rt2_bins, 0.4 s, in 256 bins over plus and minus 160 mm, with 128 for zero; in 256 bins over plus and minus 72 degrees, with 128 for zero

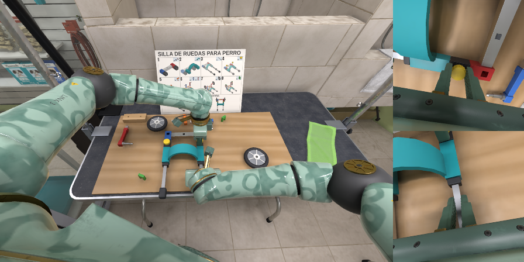R 392 113 29, 51 23 -83, 41 -91 0, 11. L 516 170 51, 0 0 -100, 92 39 0, 24. Base. Head 22 50. Camera 134 29 598, 59 24 -77, 38 -93 0

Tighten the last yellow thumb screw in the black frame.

0 128 128 128 128 128 128 255 128 128 128 128 128 90 255 128 128 128 128 128
